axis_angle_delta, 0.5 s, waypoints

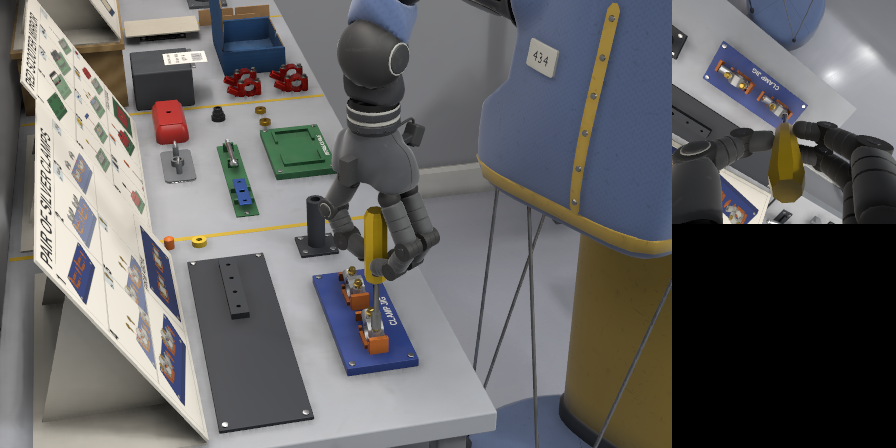R 594 108 136, 0 1 -100, -15 99 1, 19, tips 0 -22 158, 15 19 160, -15 20 160. Base. Camera 1287 977 813, -52 -70 -49, -80 60 -2

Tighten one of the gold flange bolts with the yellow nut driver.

position: -0.1 0.0 -0.1; rotation: -0.01 0.01 -1.00 56.1; gripper: 0.4; thumb: 0.0 0.4 -0.2; index: 0.0 -0.4 -0.1; middle: 0.0 -0.4 -0.1
base: 0.0 0.0 0.0
